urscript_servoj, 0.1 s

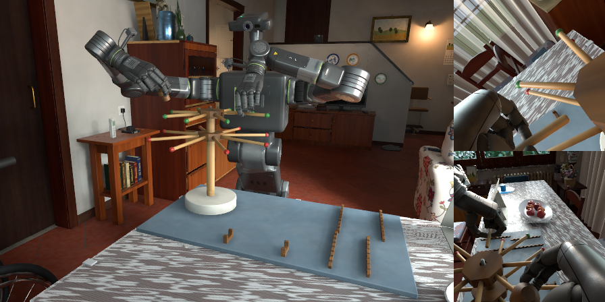R joints 99 44 -68 64 136 -94 -13, 489 -203 409, -51 40 -76, 53 84 8, 29, tips 15 25 125, 24 70 125, 5 70 126, -10 43 56, -22 42 51. L joints 101 29 -72 117 68 -101 75, 438 52 331, 1 3 -100, -99 11 -1, 0, tips 18 -36 105, 19 -56 107, 7 -45 63, -11 -43 56, -22 -42 51. Torso joints 271. Base. Camera 1423 279 476, -93 -27 -24, -28 96 1
servoj([1.7197, 0.7728, -1.1906, 1.1092, 2.3733, -1.6456, -0.2233]) # right
rq_move(177) # right
set_thumb([0.015, 0.025, 0.125]) # right
set_index([0.024, 0.070, 0.125]) # right
set_middle([0.005, 0.070, 0.126]) # right
set_ring([-0.010, 0.043, 0.056]) # right
set_little([-0.022, 0.042, 0.051]) # right
servoj([1.7688, 0.5029, -1.2560, 2.0335, 1.1933, -1.7623, 1.3138]) # left
rq_move(255) # left
set_thumb([0.018, -0.036, 0.105]) # left
set_index([0.019, -0.056, 0.107]) # left
set_middle([0.007, -0.045, 0.063]) # left
set_ring([-0.011, -0.043, 0.056]) # left
set_little([-0.022, -0.042, 0.051]) # left
set_torso([0.271])
set_base([0.000, 0.000, 0.0000])

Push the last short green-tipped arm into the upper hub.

servoj([1.7182, 0.7719, -1.1912, 1.1093, 2.3726, -1.6439, -0.2237]) # right
rq_move(215) # right
set_thumb([0.016, 0.037, 0.122]) # right
set_index([0.023, 0.064, 0.124]) # right
set_middle([0.005, 0.065, 0.124]) # right
servoj([1.7722, 0.4896, -1.2771, 2.0360, 1.1948, -1.7519, 1.3453]) # left
set_thumb([0.018, -0.040, 0.103]) # left
set_index([0.020, -0.052, 0.105]) # left
set_middle([0.007, -0.044, 0.063]) # left
set_ring([-0.010, -0.043, 0.056]) # left
set_little([-0.021, -0.041, 0.051]) # left
set_torso([0.272])
set_base([0.000, 0.000, -0.0002])
